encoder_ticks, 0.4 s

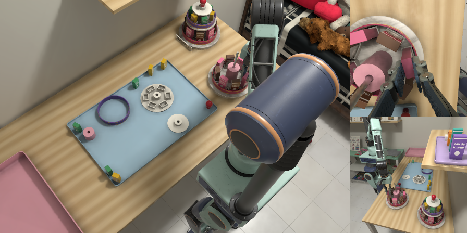R joints 42 45 -12 105 16 31 16, 332 -379 103, 0 -1 -100, -99 -17 0, 18. Torso joints 442. Base. Camera -136 499 1374, 36 -34 -87, -66 -75 2
2522,2565,1909,3244,2235,2399,2230,18,442,0,0,2048

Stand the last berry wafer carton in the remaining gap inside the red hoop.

2525,2574,1912,3242,2238,2391,2227,17,442,0,0,2048
